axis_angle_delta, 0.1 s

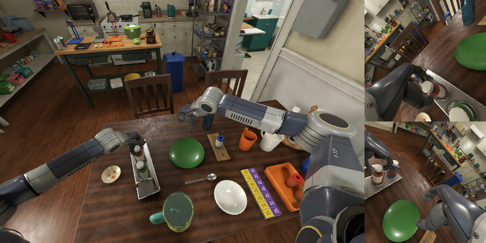R 572 -52 289, 0 0 -100, 85 53 0, 56, tips 15 11 125, 24 82 126, 6 83 126, -10 40 66, -22 39 60. L 535 199 178, -1 0 -100, -99 11 1, 44, tips 15 -17 124, 24 -76 125, 6 -76 125, -10 -40 66, -21 -39 60. Base. Camera 115 -5 778, 70 -5 -71, -7 -100 0

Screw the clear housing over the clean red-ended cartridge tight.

right position: 0.0 0.0 0.0; rotation: 1.00 -0.04 -0.04 0.1; gripper: 5.6; thumb: 0.0 0.0 0.0; index: 0.0 0.0 0.0; middle: 0.0 0.0 0.0; ring: 0.0 0.0 0.0; little: 0.0 0.0 0.0
left position: 0.1 0.1 0.0; rotation: 0.02 0.00 1.00 26.0; gripper: 4.5; thumb: 0.0 0.0 0.0; middle: 0.0 0.0 0.0; little: 0.0 0.0 0.0
base: 0.0 0.0 0.0
